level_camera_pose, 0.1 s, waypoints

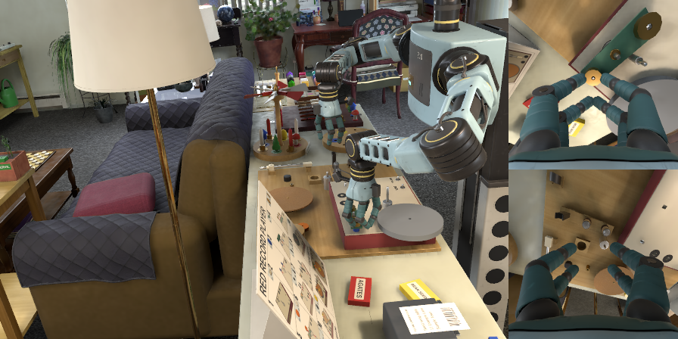R 197 589 1490, 0 100 0, 33 0 -94, 45, tips 18 -30 131, 19 31 131, -19 30 131, -19 -31 131. L 223 677 1084, 0 100 0, 72 0 69, 17, tips 19 16 130, 19 -17 130, -19 -6 127, -19 6 127. Base. Camera 772, -4 42 91, 100 10 0
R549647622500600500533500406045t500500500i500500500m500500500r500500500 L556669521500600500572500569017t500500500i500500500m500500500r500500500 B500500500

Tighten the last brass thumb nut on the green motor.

R549647623500600500533500406045 L552669520500600500599500489002t500489496i500517493m500507497r500493497
